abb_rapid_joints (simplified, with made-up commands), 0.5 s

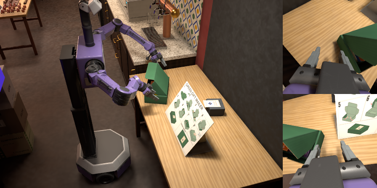R joints 96 64 57 137 -136 -72 111, 464 -190 145, 68 7 -73, 9 -100 -1, 69. L joints 96 55 58 93 -63 -26 -20, 610 217 122, 46 -49 -74, -74 -67 -2, 63. Torso joints 809. Base. Camera 188 -1558 1279, 10 77 -62, 99 -15 -3
T_ROB_R: MoveAbsJ [96.1,64.5,56.6,137.0,-136.4,-71.9,110.7], v10, fine, tool0;
T_ROB_R: g_MoveTo 69.2;
T_ROB_L: MoveAbsJ [95.9,55.4,58.3,93.0,-62.8,-26.0,-20.0], v10, fine, tool0;
T_ROB_L: g_MoveTo 63.2;
Set_torso [809.0];
Set_base [0.0,0.0,0.0];

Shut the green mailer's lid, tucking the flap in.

T_ROB_R: MoveAbsJ [116.4,56.6,66.3,136.0,-93.9,-86.7,112.6], v300, fine, tool0;
T_ROB_R: g_MoveTo 49.4;
T_ROB_L: MoveAbsJ [97.6,37.9,69.2,71.7,-39.1,-60.8,-32.9], v200, fine, tool0;
T_ROB_L: g_MoveTo 37.7;
Set_torso [807.6];
